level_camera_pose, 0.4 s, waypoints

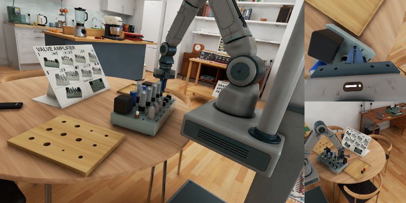R 94 304 1002, 0 100 0, 95 0 31, 5. Base. Camera 1128, 5 35 93, 99 -13 0
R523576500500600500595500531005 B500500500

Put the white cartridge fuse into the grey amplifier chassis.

R523576500500600500595500531020
